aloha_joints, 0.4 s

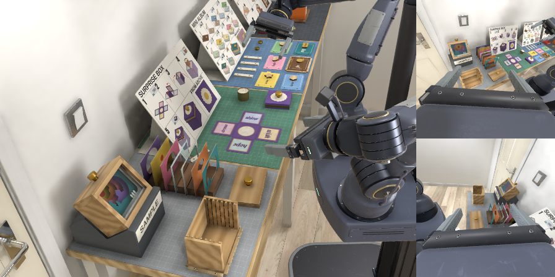R joints 10 -21 -12 114 46 78 70, 327 -205 402, 43 82 -39, 90 -37 22, 110. L joints 11 -25 -22 95 36 89 100, 299 325 468, 60 -66 -46, -72 -69 4, 110. Torso joints 510. Base. Camera 392 1103 1072, 8 -79 -61, -100 -4 -9
[0.195, -0.435, -0.385, 1.664, 0.630, 1.546, 1.741, 1.00, 0.181, -0.366, -0.202, 1.994, 0.796, 1.355, 1.222, 1.00, 0.510, 0.000, 0.000, 0.000]

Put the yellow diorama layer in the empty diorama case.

[0.195, -0.435, -0.385, 1.664, 0.630, 1.546, 1.741, 1.00, 0.132, -0.103, -0.128, 1.944, 0.845, 1.158, 1.183, 0.38, 0.510, 0.000, 0.000, 0.000]
